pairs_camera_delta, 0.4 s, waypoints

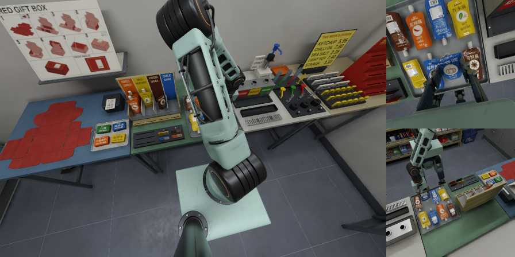R 173 -127 820, -4 35 94, 98 -18 10, 51. Base. Camera 757, 0 -50 -87

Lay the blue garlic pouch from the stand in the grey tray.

position x=+1 y=+8 z=-5 rotation rx=-27.8 ry=+4.7 rz=-3.4 grip=-1 | base forward=+0 left=+0 turn_left=+0.0
